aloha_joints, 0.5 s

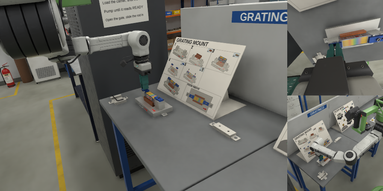R joints -97 74 90 79 -74 -87 8, 648 429 83, 0 0 -100, 16 -99 0, 8. Torso joints 485. Base. Camera 424 -443 447, 22 88 -42, 95 -29 -11
[-1.685, 1.293, 1.571, 1.378, -1.296, -1.518, 0.140, 0.09, 0.485, 0.000, 0.000, 0.000]

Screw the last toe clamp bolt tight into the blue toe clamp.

[-1.679, 1.347, 1.641, 1.375, -1.360, -1.458, 1.257, 0.00, 0.485, 0.000, 0.000, 0.000]
